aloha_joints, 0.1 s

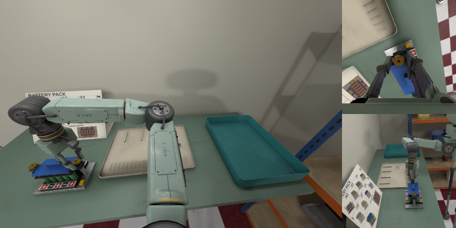R joints 7 100 -77 103 -77 100 -148, 567 346 128, 0 0 -100, -91 41 0, 35. Torso joints 614. Base. Camera 243 -11 560, 81 -10 -58, -12 -99 0
[0.124, 1.753, -1.352, 1.789, -1.342, 1.740, -2.587, 0.29, 0.614, 0.000, 0.000, 0.000]

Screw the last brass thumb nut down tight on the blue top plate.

[0.133, 1.798, -1.386, 1.789, -1.307, 1.696, -2.197, 0.00, 0.614, 0.000, 0.000, 0.000]
